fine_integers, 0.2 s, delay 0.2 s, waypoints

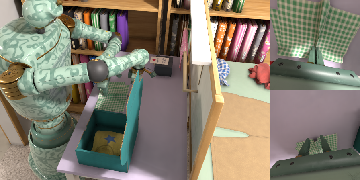R 502 103 85, -12 -1 -99, 0 -100 1, 35. L 334 104 20, 3 0 -100, 1 -100 0, 2. Base. Camera 663 -865 944, -12 74 -66, 99 16 0
50220,10347,8528,31273,40,-1850,3480,33377,10424,1973,31391,130,396,225,0,0,0

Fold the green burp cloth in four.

50220,10345,8527,31271,130,-1770,3480,33263,10461,1608,31359,107,395,177,-83,-89,-3
